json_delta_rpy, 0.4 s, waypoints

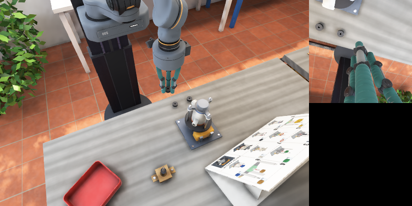R 481 121 1031, 1 0 -100, 88 -47 1, 23. Base. Camera 894 -88 1581, -55 20 -81, 39 92 -4

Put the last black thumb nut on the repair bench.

{"arm": {"position": {"x": -29.6, "y": -13.6, "z": -109.1}, "rotation": {"roll": -0.2, "pitch": 0.5, "yaw": 0.4}, "grip": 0.11}, "base": {"forward": -0.1, "left": -0.1, "turn_left": 0.0}}
